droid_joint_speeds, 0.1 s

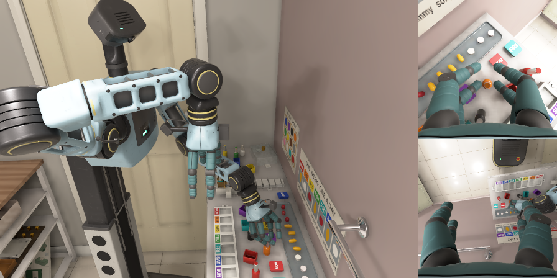R joints -2 122 23 118 -53 91 126, 364 -305 456, 0 0 -100, 0 100 0, 112, tips 19 -66 131, 19 66 131, -19 66 131, -19 -66 131. L joints 28 -9 -47 67 7 -58 101, 531 -122 82, 46 -34 -82, -60 -80 0, 19, tips 18 18 131, 19 -18 131, -19 -18 131, -19 19 131. Torso joints 865. Base. Camera 468 -841 831, -15 87 -46, 99 14 -5

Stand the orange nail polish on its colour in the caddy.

[0.00, 0.00, 0.00, 0.00, 0.00, 0.00, 0.00, 0.00, 0.000, 0.000, 0.000, 0.000, 0.000, 0.000, 0.000, 0.000, 0.000, 0.000, 0.000, 0.000, 0.00, -0.01, 0.00, -0.05, -0.01, 0.04, 0.00, 0.91, 0.000, -0.012, 0.000, 0.000, 0.013, 0.000, 0.000, 0.000, 0.000, 0.000, -0.011, 0.000, 0.000, 0.000, 0.000, 0.00]
